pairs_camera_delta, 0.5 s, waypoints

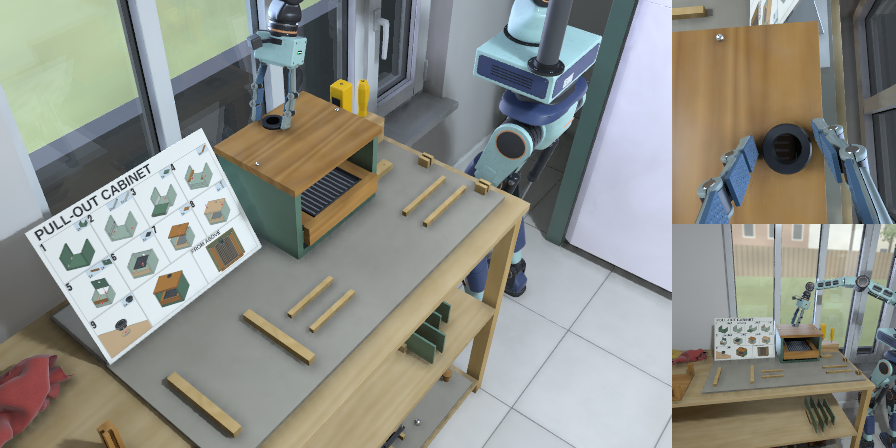R -146 -245 1549, -16 91 39, -89 -30 33, 64. Base. Camera 1119, 0 -73 -68

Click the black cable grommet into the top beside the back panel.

position x=+0 y=+2 z=+2 rotation rx=+0.0 ry=+0.3 rz=-0.4 grip=-14 | base forward=+0 left=+0 turn_left=+0.0
